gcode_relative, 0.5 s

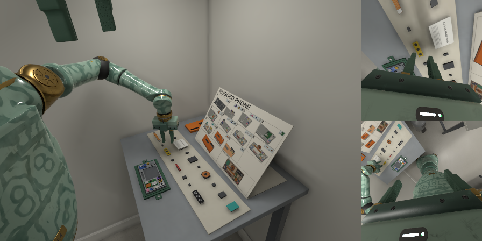R 344 54 598, 0 0 -100, 0 -100 0, 110. L 336 504 81, -1 -1 -100, 99 -12 -1, 30. Base. Camera 479 -217 603, -9 86 -50, 100 5 -8

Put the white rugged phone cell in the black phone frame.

T2 G91 G1 X33.1 Y33.6 Z-3.3 A0.2 B0.1 C19.7 S29.9
